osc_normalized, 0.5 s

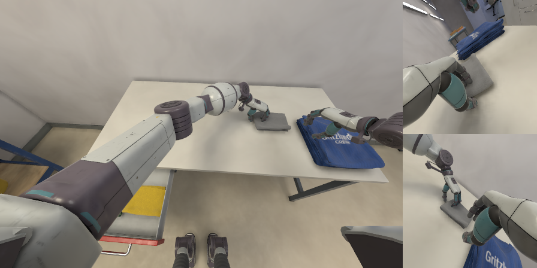R 534 -518 989, 20 5 -98, 96 20 21, 46, tips 22 25 153, 30 91 154, 6 91 154. L 736 -362 829, -1 -20 -98, 6 98 -20, 47, tips 21 -24 153, 30 -92 154, 6 -91 154. Base. Head 0 55. Camera 153 0 1489, 57 0 -82, 0 -100 0

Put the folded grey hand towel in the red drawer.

[0.000, 0.000, 0.000, 0.000, 0.000, 0.000, 0.22, 0.000, 0.000, 0.000, 0.000, 0.000, 0.000, 0.000, 0.000, 0.000, -0.003, -0.008, -0.004, 0.000, 0.000, 0.000, 0.37, -0.003, -0.038, 0.000, 0.000, 0.025, 0.000, 0.000, 0.029, 0.000, 0.000, 0.000, 0.000, 0.000, 0.000]
